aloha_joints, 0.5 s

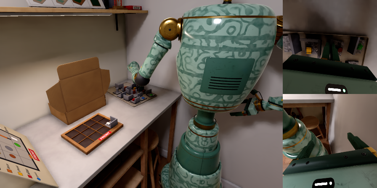R joints -61 31 -4 116 121 -28 51, 112 -198 878, 55 65 -53, 83 -48 26, 110. L joints -1 26 21 87 76 -101 -35, 364 447 857, 25 -25 -94, -72 -70 0, 5. Torso joints 462. Base. Camera -834 234 1411, 88 16 -45, 17 -98 -1
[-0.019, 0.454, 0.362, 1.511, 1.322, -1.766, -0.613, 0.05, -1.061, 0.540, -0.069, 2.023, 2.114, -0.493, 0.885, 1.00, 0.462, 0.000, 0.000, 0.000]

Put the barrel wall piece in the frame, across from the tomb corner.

[-0.069, 0.506, 0.402, 1.689, 1.443, -1.912, -0.408, 0.00, -1.062, 0.540, -0.069, 2.023, 2.115, -0.494, 0.884, 1.00, 0.462, 0.000, 0.000, 0.000]
